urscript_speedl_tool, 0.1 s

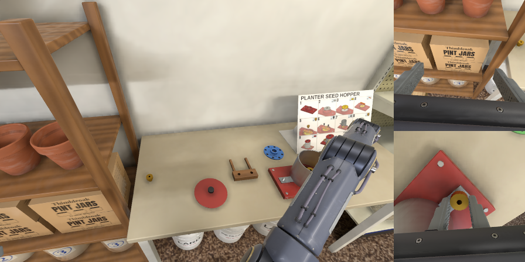R 595 627 491, 0 100 0, 87 0 -50, 29. L -459 410 102, -17 57 80, 98 4 18, 110. Base. Camera 1547, 0 64 77, 100 0 0

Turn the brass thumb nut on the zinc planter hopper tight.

speedl(in_tool([0.000, 0.000, 0.000, 0.00, 0.00, 0.00]), a=5) # right
rq_move(163) # right
speedl(in_tool([0.000, 0.000, 0.000, 0.00, 0.00, 0.00]), a=5) # left
rq_move(0) # left
set_base([0.000, 0.000, 0.00])
